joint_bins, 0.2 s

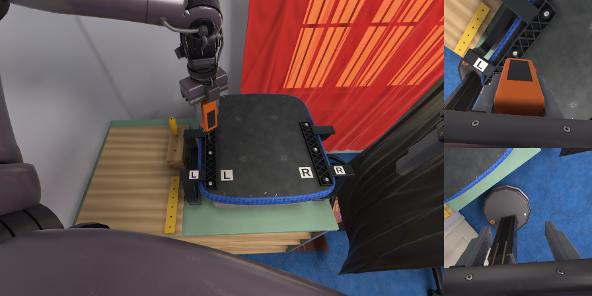R joints 5 141 35 131 -69 60 -12, 322 -218 608, 0 0 -100, -17 -99 0, 69. L joints 126 33 -126 101 -70 27 24, 500 180 435, 0 -1 -100, 79 -62 0, 42. Torso joints 925. Base. Head 17 55. Camera 125 21 845, 55 17 -82, 29 -96 0

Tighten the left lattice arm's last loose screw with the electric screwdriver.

127 129 128 127 129 128 128 161 123 113 116 92 133 140 102 74 128 128 128 128 128 128
